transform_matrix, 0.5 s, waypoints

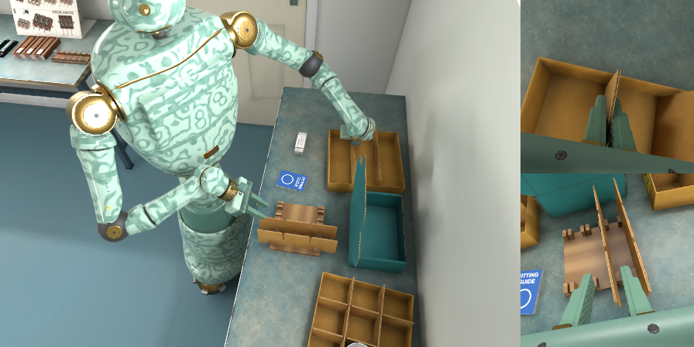R 375 6 138, 60 44 -67, 58 -82 -1, 33. L 348 508 60, -34 42 -84, 76 64 1, 5. Base. Camera 832 -346 1123, -47 36 -81, 68 73 -6
right matrix: 0.556 0.579 0.597 0.375 0.382 -0.815 0.435 0.006 0.739 -0.014 -0.674 0.138; gripper: 0.033
left matrix: -0.545 0.765 -0.344 0.348 0.639 0.644 0.420 0.508 0.543 0.009 -0.840 0.060; gripper: 0.005
base: 0.000 0.000 0.000

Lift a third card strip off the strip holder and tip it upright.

left gripper: 0.019
